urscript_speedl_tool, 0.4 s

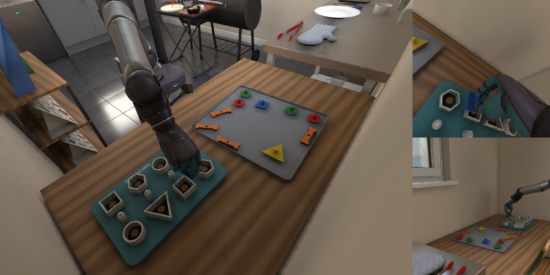R -77 449 326, 0 100 0, 65 0 -76, 8, tips 14 33 124, 24 57 125, 6 55 125, -10 43 56, -22 41 52. Base. Camera 564, -5 72 69, 100 7 0

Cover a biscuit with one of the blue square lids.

speedl(in_tool([-0.051, -0.004, 0.043, 0.00, 0.00, 0.03]), a=5)
rq_move(255)
set_thumb([0.000, 0.000, 0.000])
set_index([-0.003, -0.003, 0.000])
set_middle([0.000, 0.000, 0.000])
set_ring([0.000, 0.000, 0.000])
set_little([0.000, 0.000, 0.000])
set_base([0.000, 0.000, 0.000])
